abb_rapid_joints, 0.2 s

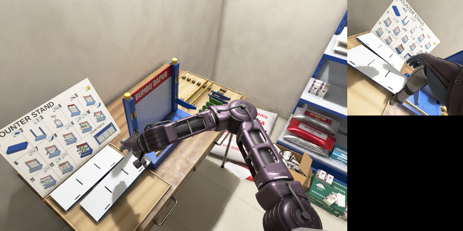R joints 99 60 -98 109 58 -71 68, 548 -248 192, 5 -1 -100, 98 -21 5, 81, tips 12 -14 101, 17 93 102, 3 93 103, -11 94 100, -24 91 83. Torso joints 572. Base. Camera 234 111 873, 28 -64 -72, -91 -41 0
MoveAbsJ [99.3,59.8,-97.7,108.8,58.4,-70.9,67.6], vmax, fine, tool0;
g_MoveTo 80.6;
Set_thumb [12.5,-14.3,101.3];
Set_index [17.4,92.8,102.1];
Set_middle [3.0,93.5,103.0];
Set_ring [-10.8,94.4,100.1];
Set_little [-23.7,91.4,83.4];
Set_torso [572.4];
Set_base [0.0,0.0,0.0];

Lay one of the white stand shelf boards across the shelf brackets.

MoveAbsJ [96.8,55.7,-98.6,106.0,55.7,-70.9,69.8], vmax, fine, tool0;
Set_thumb [14.5,-27.3,93.3];
Set_index [17.4,105.8,94.0];
Set_middle [3.0,105.5,95.0];
Set_ring [-10.8,106.4,91.1];
Set_little [-24.7,101.4,74.4];
